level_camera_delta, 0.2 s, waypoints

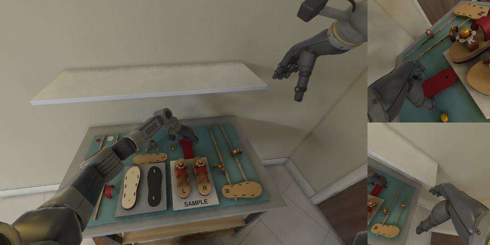R 279 188 352, 0 100 0, 5 0 100, 96, tips 15 -12 123, 21 106 124, 4 106 125, -13 107 122, -28 104 102. L 19 627 495, -1 100 -1, -98 -1 -17, 41, tips 15 -9 117, 15 -85 118, 6 -43 75, -10 -41 66, -22 -39 60. Base. Camera 669, 0 68 73, 100 0 0

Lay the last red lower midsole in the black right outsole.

R500500500500500500500 L498520500500500500500t500500500i500500500m500500499r500499500l501500498 B500500500
